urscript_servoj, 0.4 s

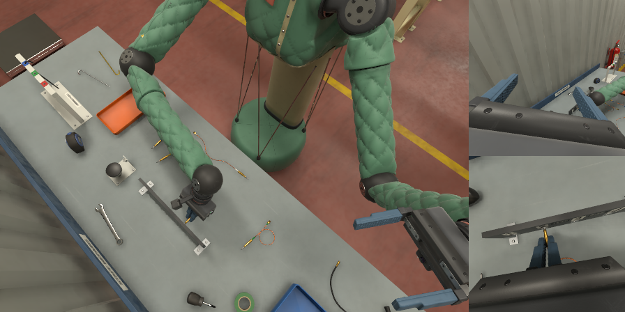R joints 67 6 -83 87 -141 88 79, 804 230 57, 47 0 -88, 0 -100 1, 6. L joints 30 41 35 113 89 -83 139, 662 595 546, 80 -59 -7, -57 -73 -37, 110. Torso joints 741. Camera 825 448 974, -28 -27 -92, -69 72 0
servoj([1.1670, 0.0969, -1.4412, 1.5212, -2.4688, 1.5370, 1.3787]) # right
rq_move(241) # right
servoj([0.5268, 0.7171, 0.6033, 1.9698, 1.5611, -1.4443, 2.4302]) # left
rq_move(0) # left
set_torso([0.741])

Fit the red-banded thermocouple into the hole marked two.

servoj([1.1703, 0.0927, -1.4385, 1.5001, -2.4660, 1.5261, 1.3664]) # right
rq_move(255) # right
